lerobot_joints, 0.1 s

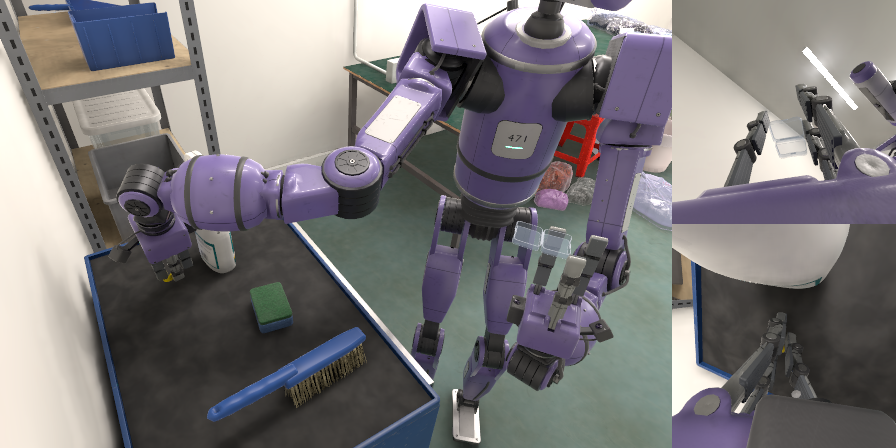R joints 86 27 103 68 -89 -86 144, 436 -648 43, -23 -14 -96, 63 73 -26, 7. L joints 31 8 -22 82 12 85 -109, 468 48 261, -1 -3 100, -98 18 0, 46. Torso joints 526. Camera 1006 -161 680, -77 -20 -61, -25 97 0
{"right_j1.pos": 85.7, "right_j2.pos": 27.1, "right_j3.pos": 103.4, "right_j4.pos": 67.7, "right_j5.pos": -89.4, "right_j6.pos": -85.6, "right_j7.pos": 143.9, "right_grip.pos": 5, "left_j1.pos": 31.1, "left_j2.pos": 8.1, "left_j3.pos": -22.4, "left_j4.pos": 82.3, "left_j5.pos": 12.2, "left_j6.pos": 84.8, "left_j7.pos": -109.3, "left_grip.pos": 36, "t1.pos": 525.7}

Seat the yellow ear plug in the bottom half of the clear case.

{"right_j1.pos": 87.0, "right_j2.pos": 27.4, "right_j3.pos": 103.8, "right_j4.pos": 68.0, "right_j5.pos": -90.8, "right_j6.pos": -85.6, "right_j7.pos": 143.5, "right_grip.pos": 6, "left_j1.pos": 31.1, "left_j2.pos": 8.1, "left_j3.pos": -22.5, "left_j4.pos": 82.2, "left_j5.pos": 12.2, "left_j6.pos": 84.8, "left_j7.pos": -109.3, "left_grip.pos": 29, "t1.pos": 525.8}
